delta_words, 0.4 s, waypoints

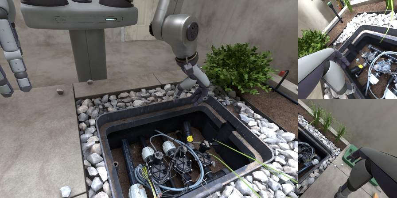R -210 151 245, 0 100 0, 50 0 -86, 106, tips 16 -12 136, 28 115 137, 5 116 138, -18 116 134. L 175 350 439, -17 98 2, -97 -17 -17, 61, tips 16 -13 136, 26 -89 138, 5 -90 138, -15 -90 134. Camera 967, 7 63 77, 99 -11 0

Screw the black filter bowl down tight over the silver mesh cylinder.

done
